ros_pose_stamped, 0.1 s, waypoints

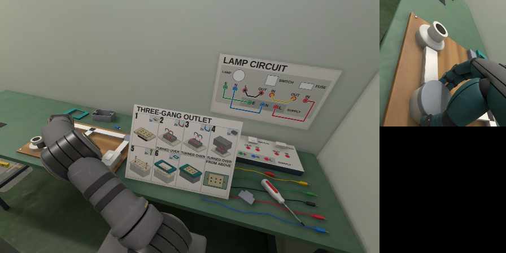R 350 563 44, 1 2 -100, 50 86 3, 49, tips 13 7 104, 18 69 105, 4 69 104. Base. Camera -73 -58 600, 80 14 -58, 23 -97 8
pose: {position: {x: 0.3503, y: 0.5634, z: 0.0437}, orientation: {x: 0.260, y: 0.966, z: 0.013, w: 0.002}}
gripper: {position: 0.0494}
thumb: {thumb_x: 0.0126, thumb_y: 0.0074, thumb_z: 0.1041}
index: {index_x: 0.0184, index_y: 0.0694, index_z: 0.1050}
middle: {middle_x: 0.0035, middle_y: 0.0693, middle_z: 0.1044}
base: {forward: 0.0000, left: 0.0000, turn_left: 0.000}

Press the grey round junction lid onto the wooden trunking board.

pose: {position: {x: 0.3503, y: 0.5634, z: 0.0477}, orientation: {x: 0.255, y: 0.967, z: 0.007, w: 0.005}}
gripper: {position: 0.0563}
thumb: {thumb_x: 0.0125, thumb_y: 0.0036, thumb_z: 0.1041}
index: {index_x: 0.0184, index_y: 0.0738, index_z: 0.1051}
middle: {middle_x: 0.0035, middle_y: 0.0735, middle_z: 0.1045}
base: {forward: 0.0001, left: -0.0007, turn_left: 0.000}
